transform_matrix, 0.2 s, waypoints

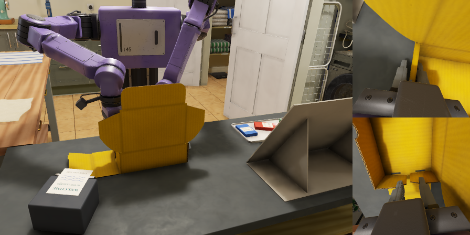R 566 -124 75, 6 1 -100, 97 24 6, 34. L 557 92 31, 63 16 -76, 15 -98 -9, 21. Base. Camera 1360 -108 521, -89 19 -42, 20 98 3
right matrix: -0.238 0.969 0.062 0.566 0.971 0.238 0.014 -0.124 -0.001 0.064 -0.998 0.075; gripper: 0.034
left matrix: 0.760 0.149 0.633 0.557 0.057 -0.985 0.163 0.092 0.648 -0.088 -0.757 0.031; gripper: 0.021
base: 0.000 0.000 0.000

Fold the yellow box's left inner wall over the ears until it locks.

right matrix: -0.238 0.970 0.041 0.567 0.971 0.238 0.011 -0.124 0.001 0.043 -0.999 0.062; gripper: 0.035
left matrix: 0.745 0.148 0.650 0.562 0.032 -0.982 0.186 0.095 0.666 -0.118 -0.736 0.006
